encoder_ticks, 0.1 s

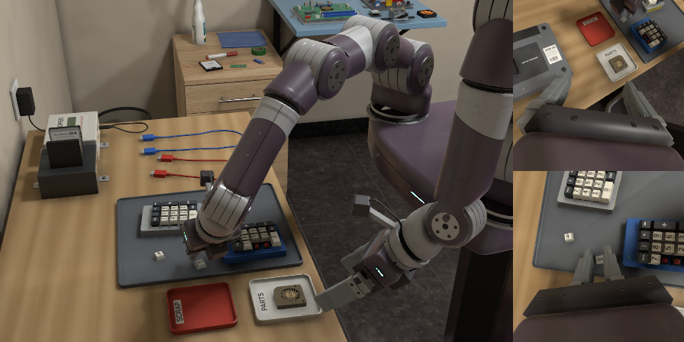R joints -31 60 18 56 143 -67 134, 529 -48 43, 10 -59 -80, -99 -16 -1, 21. L joints 35 8 31 129 90 42 14, 367 220 137, 49 -47 -73, -72 -70 -3, 94. Torso joints 660. Base. Camera 716 924 791, -25 -82 -51, -95 30 0
1690,2728,2252,2681,3672,1286,3570,21,2441,2144,2402,3519,3068,2524,2202,94,660,0,0,2048

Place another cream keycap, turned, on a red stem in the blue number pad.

1693,2735,2253,2677,3668,1294,3574,22,2441,2144,2402,3519,3068,2524,2202,94,660,0,0,2048
